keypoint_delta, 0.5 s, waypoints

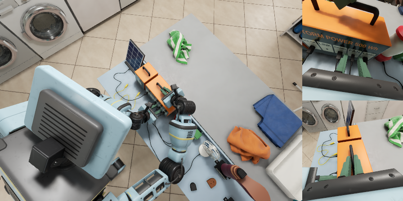R 93 880 320, -42 63 65, 78 -12 62, 10. L 62 977 234, 60 65 48, 63 0 -78, 30. Base. Camera 1685, 2 96 28, 100 -2 0

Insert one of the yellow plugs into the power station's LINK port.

R500509501508502503493505492 L446472536501503503475503518 B500500500
